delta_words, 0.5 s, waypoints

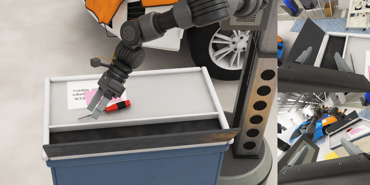R 35 745 1737, 31 17 -93, -89 39 -23, 110. L -124 996 1028, -53 68 -50, -24 44 86, 75. Camera 2059, 1 67 75, 100 -2 0

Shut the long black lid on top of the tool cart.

R near 1 L right 18 up 4 near 100 tipnear 8 cw 5 tipright 5
